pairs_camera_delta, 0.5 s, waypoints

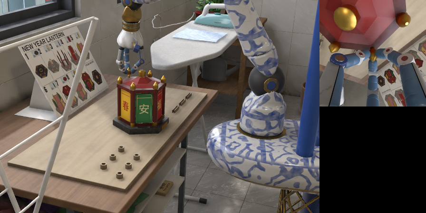R -109 -132 1645, -8 87 49, -97 -18 17, 12, tips 0 -14 146, 13 7 146, -11 6 146. Base. Camera 671, 3 -93 -36

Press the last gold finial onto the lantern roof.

position x=-1 y=+12 z=+5 grip=-12 thumb thumb_x=+0 thumb_y=+15 thumb_z=-8 index index_x=-18 index_y=-12 index_z=-12 middle middle_x=+20 middle_y=-10 middle_z=-13 | base forward=+0 left=+0 turn_left=+0.0
